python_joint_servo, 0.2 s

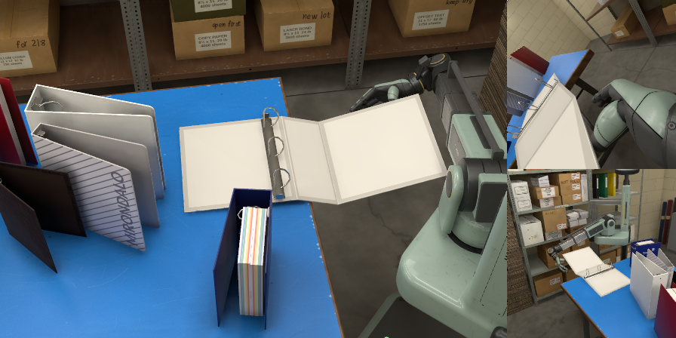R joints 56 70 115 115 61 -101 -21, 481 -291 870, -7 97 -25, 95 -1 -31, 96, tips 15 -18 121, 22 105 124, 4 106 126, -13 106 122. Torso joints 642. Camera -166 1087 2357, 40 -52 -75, -80 -60 -1
arm.servo_j([0.969, 1.228, 0.115, 0.115, 1.066, -1.762, -0.365])
arm.gripper.move(0.096)
arm.move_thumb(0.015, -0.018, 0.121)
arm.move_index(0.022, 0.105, 0.124)
arm.move_middle(0.004, 0.106, 0.126)
arm.move_ring(-0.013, 0.106, 0.122)
torso.move(0.642)

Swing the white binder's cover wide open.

arm.servo_j([0.953, 1.176, 0.126, 0.126, 0.988, -1.745, -0.343])
arm.move_thumb(0.016, -0.012, 0.123)
arm.move_index(0.021, 0.105, 0.125)
arm.move_middle(0.004, 0.106, 0.125)
arm.move_ring(-0.013, 0.107, 0.122)
